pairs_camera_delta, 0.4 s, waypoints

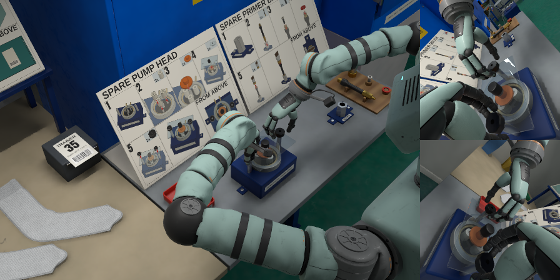R 193 -24 1463, 3 70 72, -93 29 -23, 34, tips 14 16 104, 19 64 105, 6 63 105. L 105 39 1405, 2 71 71, -30 68 -67, 33, tips 13 -16 104, 20 -62 106, 5 -62 105. Base. Camera 1160, -3 -70 -71

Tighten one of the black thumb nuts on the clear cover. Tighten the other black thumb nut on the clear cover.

R: position x=-1 y=-1 z=+1 rotation rx=-2.0 ry=-35.2 rz=-35.4 grip=-6 thumb thumb_x=-2 thumb_y=+3 thumb_z=+0 index index_x=+1 index_y=-5 index_z=+0 middle middle_x=+0 middle_y=-5 middle_z=+0 | L: position x=+0 y=-2 z=+1 rotation rx=-0.7 ry=-34.7 rz=-35.3 grip=-7 thumb thumb_x=+0 thumb_y=-4 thumb_z=+1 index index_x=+0 index_y=+6 index_z=+0 middle middle_x=+0 middle_y=+5 middle_z=+0 | base forward=+0 left=+0 turn_left=+0.0
